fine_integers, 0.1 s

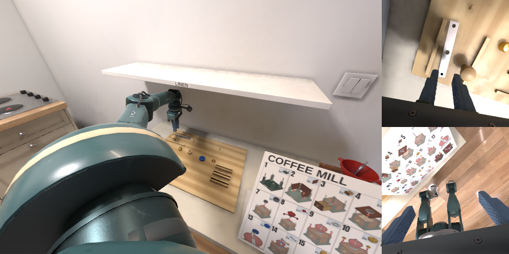R 391 -143 418, 0 0 -100, 0 -100 0, 110. L 378 709 74, -1 -1 -100, -77 -64 2, 25. Base. Head 57 34. Camera 77 74 557, 45 69 -56, 84 -54 0
39138,-14308,41802,-31416,4,4,11000,37807,70880,7449,28294,-13305,-92,2454,0,0,0,9983,5990

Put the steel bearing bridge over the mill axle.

39132,-14281,41809,-31417,4,3,11000,37926,70813,7038,28293,-13304,-90,2454,0,0,0,9981,5990
